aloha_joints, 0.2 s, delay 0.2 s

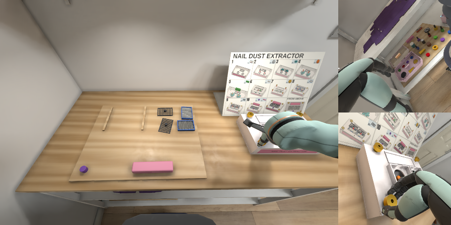R joints 51 88 -50 138 91 -121 160, 407 -349 880, 0 1 -100, 59 -80 -1, 21, tips 12 23 104, 20 55 105, 4 57 106. L joints -37 25 -17 82 40 9 -22, 70 331 469, 0 0 -100, -100 0 0, 81, tips 13 10 103, 18 -89 104, 3 -89 105. Torso joints 194. Base. Head 0 38. Camera 175 0 1310, 66 0 -75, 0 -100 0
[-0.647, 0.436, -0.299, 1.426, 0.692, 0.158, -0.392, 1.00, 0.013, 0.010, 0.103, 0.018, -0.089, 0.104, 0.003, -0.089, 0.105, 0.887, 1.535, -0.874, 2.412, 1.589, -2.109, 2.787, 0.26, 0.012, 0.023, 0.104, 0.020, 0.055, 0.105, 0.004, 0.057, 0.106, 0.194, 0.000, 0.000, 0.000, 0.000, 0.662]

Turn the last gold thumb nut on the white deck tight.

[-0.645, 0.436, -0.298, 1.426, 0.693, 0.156, -0.392, 1.00, 0.013, 0.010, 0.103, 0.018, -0.089, 0.104, 0.003, -0.089, 0.105, 0.585, 1.851, -0.723, 2.425, 1.094, -1.085, 1.735, 0.41, 0.012, 0.016, 0.104, 0.020, 0.062, 0.105, 0.004, 0.062, 0.106, 0.194, 0.000, 0.000, 0.000, 0.000, 0.662]
